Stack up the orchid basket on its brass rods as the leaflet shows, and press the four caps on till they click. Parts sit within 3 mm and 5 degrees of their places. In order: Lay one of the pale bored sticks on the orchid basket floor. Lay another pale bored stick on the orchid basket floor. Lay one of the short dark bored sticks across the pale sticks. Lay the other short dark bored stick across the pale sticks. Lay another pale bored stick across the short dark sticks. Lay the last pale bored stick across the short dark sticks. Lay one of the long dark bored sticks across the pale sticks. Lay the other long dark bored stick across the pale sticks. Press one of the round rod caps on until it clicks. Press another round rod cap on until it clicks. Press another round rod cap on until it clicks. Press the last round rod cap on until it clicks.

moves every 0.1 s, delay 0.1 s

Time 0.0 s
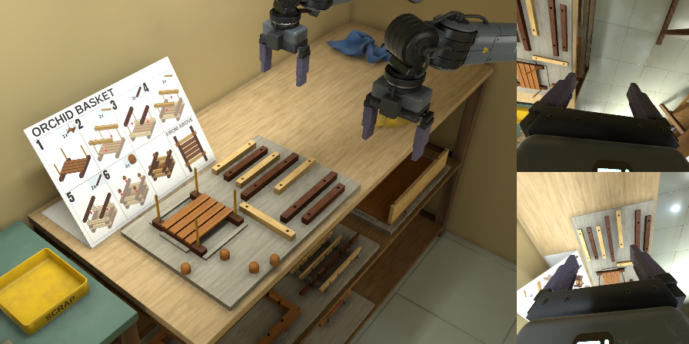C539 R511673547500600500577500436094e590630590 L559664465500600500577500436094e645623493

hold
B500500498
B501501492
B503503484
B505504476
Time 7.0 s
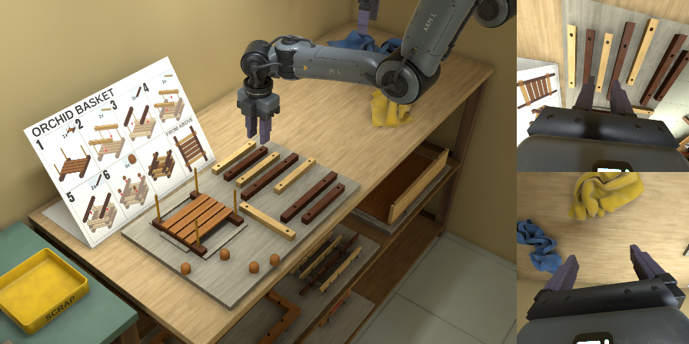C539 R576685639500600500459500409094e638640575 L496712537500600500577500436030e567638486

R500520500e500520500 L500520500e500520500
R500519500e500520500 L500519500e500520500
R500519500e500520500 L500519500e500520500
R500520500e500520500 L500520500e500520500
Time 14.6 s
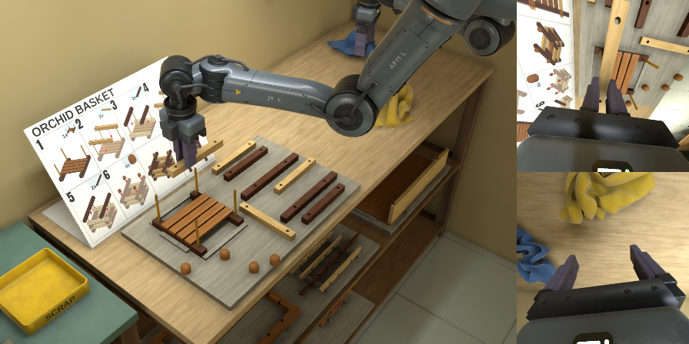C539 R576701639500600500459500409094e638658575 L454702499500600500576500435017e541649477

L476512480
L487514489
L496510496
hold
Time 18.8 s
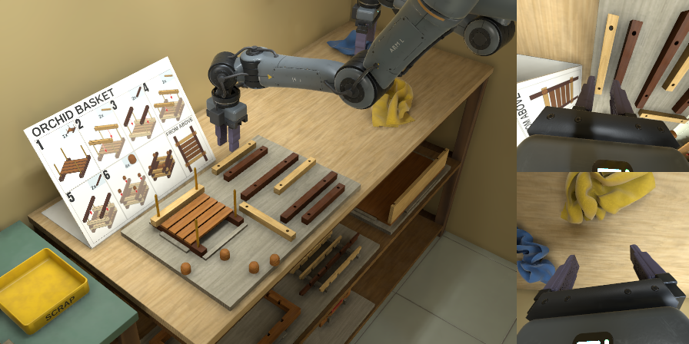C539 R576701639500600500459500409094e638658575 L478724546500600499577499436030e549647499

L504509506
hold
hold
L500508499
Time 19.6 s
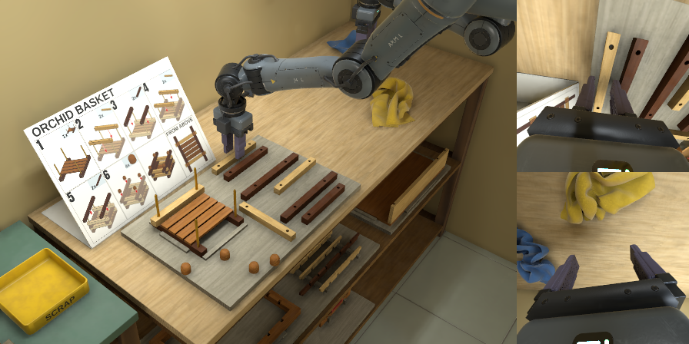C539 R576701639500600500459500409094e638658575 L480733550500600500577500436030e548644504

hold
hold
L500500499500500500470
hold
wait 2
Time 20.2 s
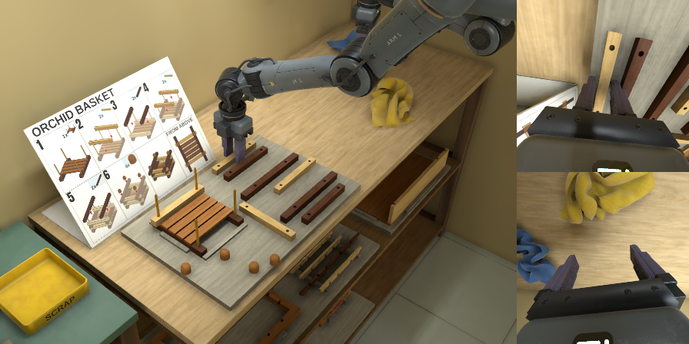C539 R576701639500600500459500409094e638658575 L480735549500600500577500436030e547643504

hold
hold
hold
hold
L500487499
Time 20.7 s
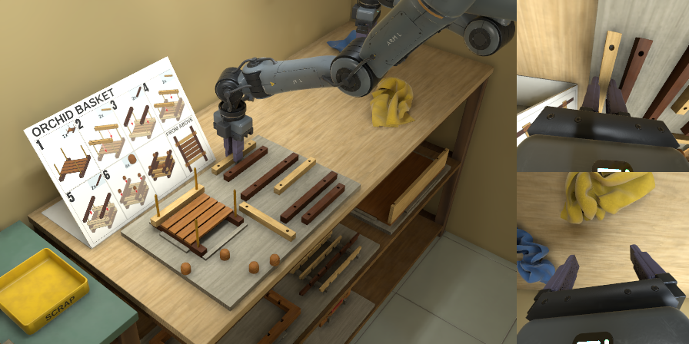C539 R576701639500600500459500409094e638658575 L480735549500600500577500436017e547643504

L499474497
L498465489
L498460479
L498463468
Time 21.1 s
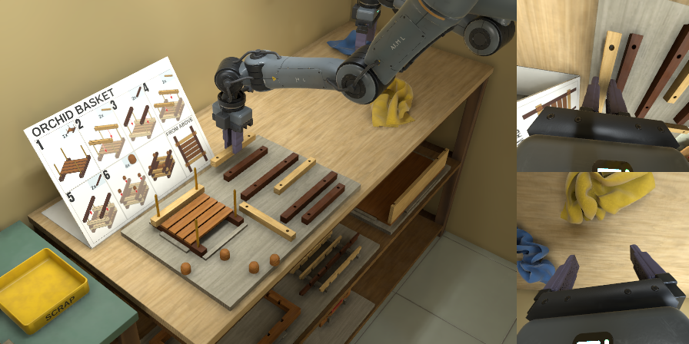C539 R576701639500600500459500409094e638658575 L480726547500600500577500436017e551647500

L497470461
L496476456
L496481454
L495485452
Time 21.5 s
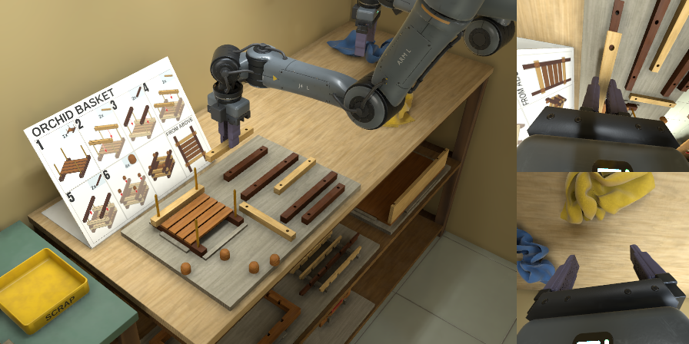C539 R576701639500600500459500409094e638658575 L478711531500600500577500436017e553653485

L495487451
L495490450
L496493450
L496496450
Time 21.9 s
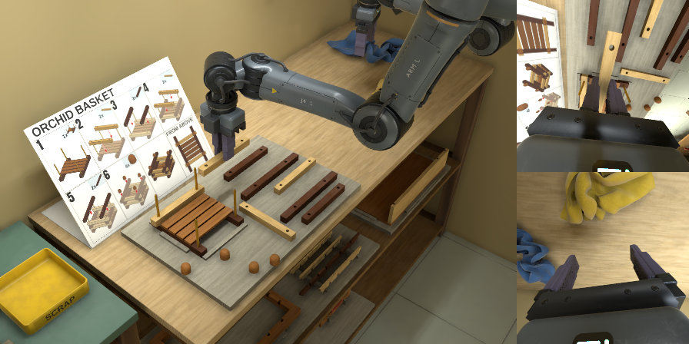C539 R576701639500600500459500409094e638658575 L476705509500600500577500436017e556655473

L495498450
L495501452
L496504456
L497508468
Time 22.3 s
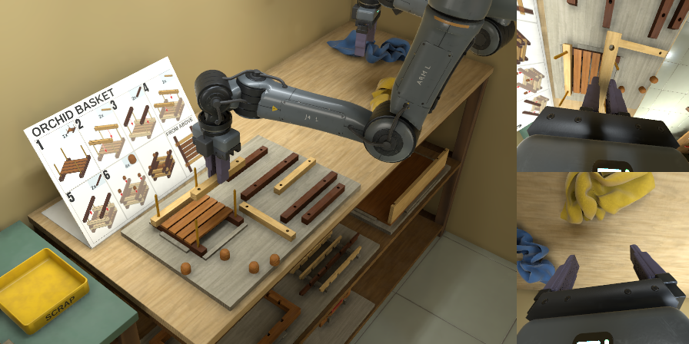C539 R576701639500600500459500409094e638658575 L474705487500600500577500436017e559656466

L498509480
L499506491
hold
hold
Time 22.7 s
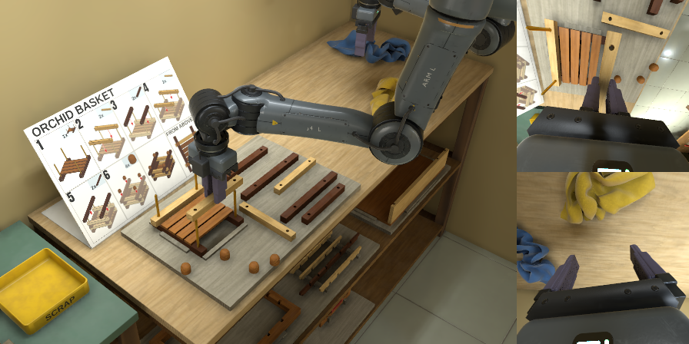C539 R576701639500600500459500409094e638658575 L473708477500600500577500436017e560657465

L500504501
L500508502
L500510502
L499511500
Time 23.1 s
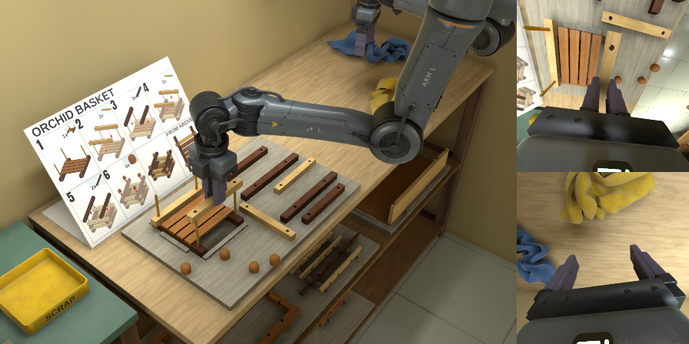C539 R576701639500600500459500409094e638658575 L473709478500600500577500436017e560657466

L499518500
L500526500
L500533501
L500536500
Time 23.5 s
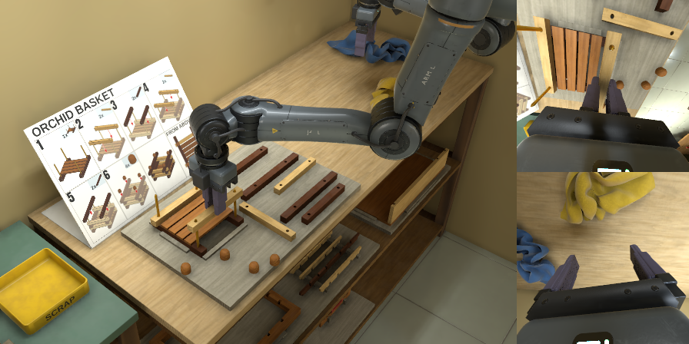C539 R576701639500600500459500409094e638658575 L473718478501600500577500436017e561657470

L500529500500500501500
L500519500500500501513
L500510500
hold
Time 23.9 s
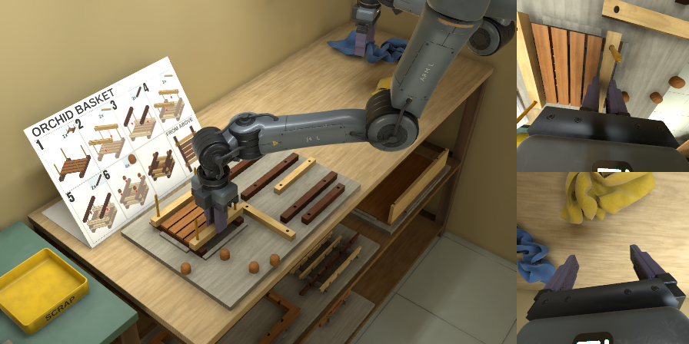C539 R576701639500600500459500409094e638658575 L473731478500600500577500436017e559656475

hold
hold
hold
L500487500
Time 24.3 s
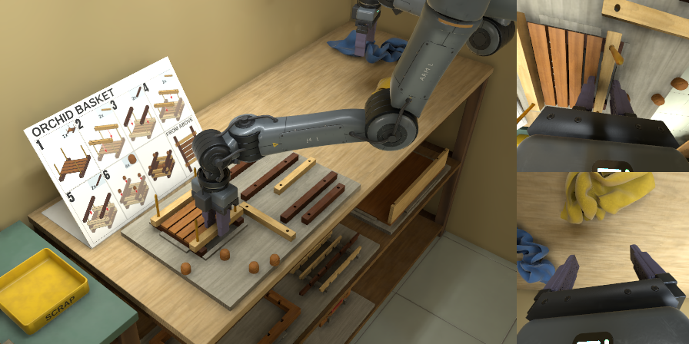C539 R576701639500600500459500409094e638658575 L473731478500600500577500436030e559656475

L500473501
L500464503
L501462508
L504466515
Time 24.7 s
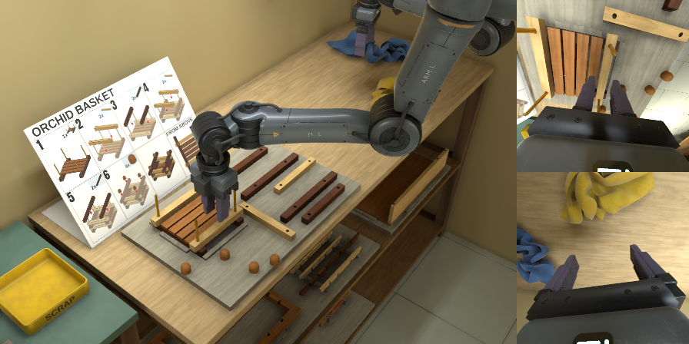C539 R576701639500600500459500409094e638658575 L473719479499600500577500436030e561657472

L505472521
L506479527
L508484533
L510491541
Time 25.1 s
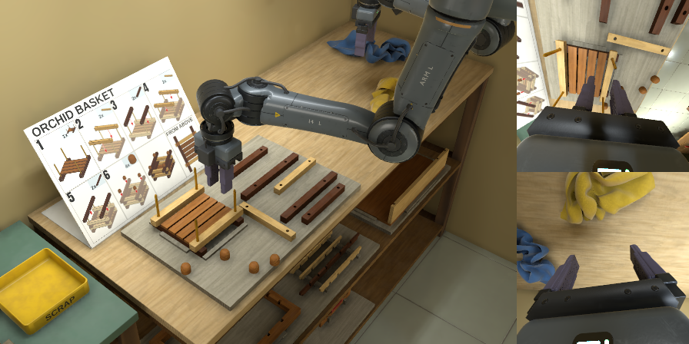C539 R576701639500600500459500409094e638658575 L475708489499600500577500436030e561657467

L510497547
L511504550
L511509550
L511513548
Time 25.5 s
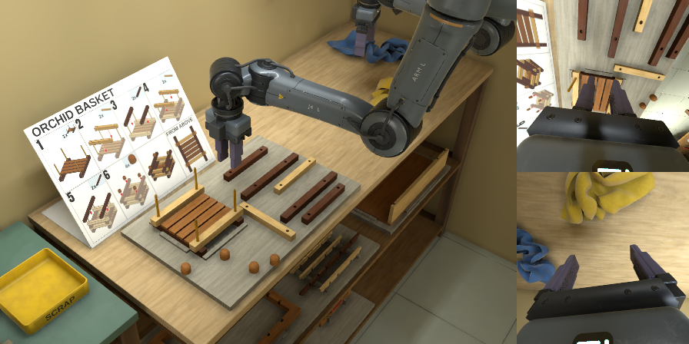C539 R576701639500600500459500409094e638658575 L480707510500600500577500436030e559656470

L511516547
L511521546
L510524544
L509526538
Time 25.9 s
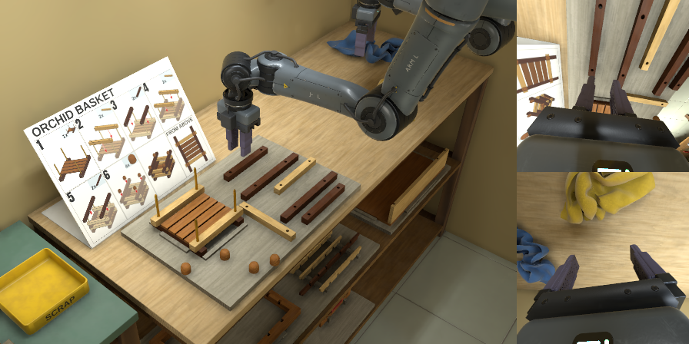C539 R576701639500600500459500409094e638658575 L485716531500600500577500436030e558655482

L507527532
L505524521
L503519511
L501510504
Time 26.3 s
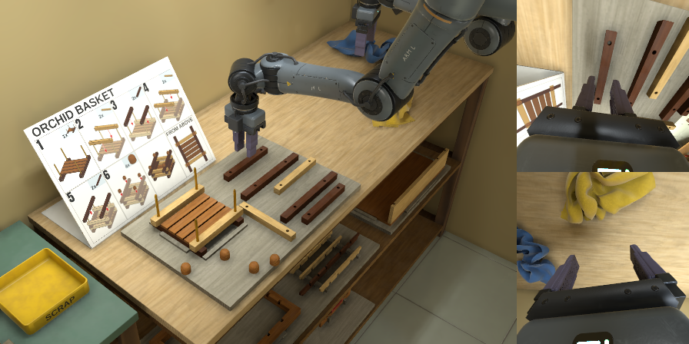C539 R576701639500600500459500409094e638658575 L488727543500600500577500436030e558652494

L500503501
hold
hold
L501509499
L501517498e499500500
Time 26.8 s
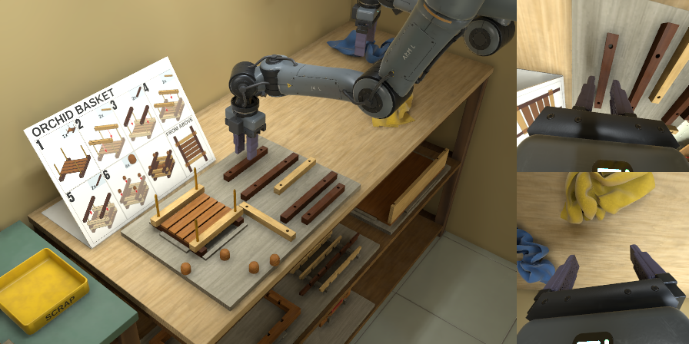C539 R576701639500600500459500409094e638658575 L488728543500600500577500436030e559651496

L501518499e498500498
L499516499e497499500
L499509500
hold
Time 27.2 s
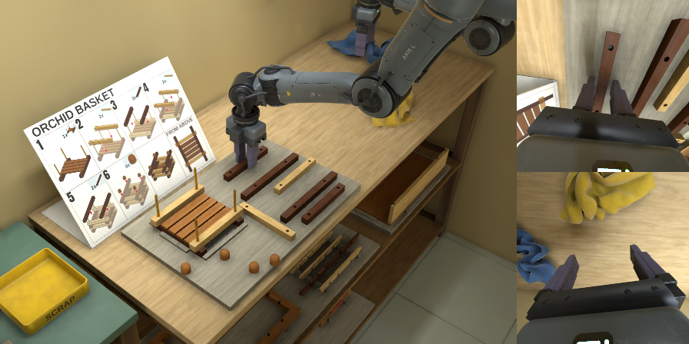C539 R576701639500600500459500409094e638658575 L488736543500600500577500436030e558651496

hold
L500500500500500500470
hold
hold
hold
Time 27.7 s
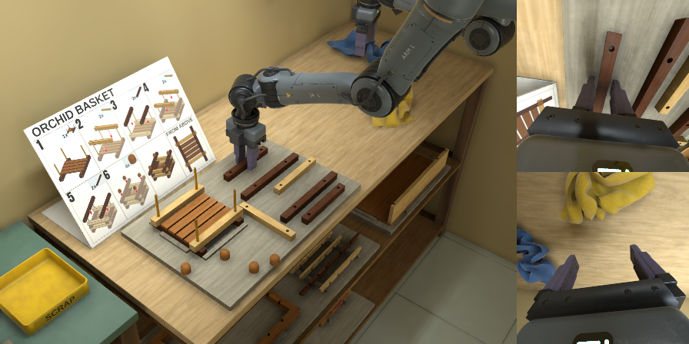C539 R576701639500600500459500409094e638658575 L488737543500600500577500436029e558651496

hold
hold
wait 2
L500491498500501500500
L498483496500503500500
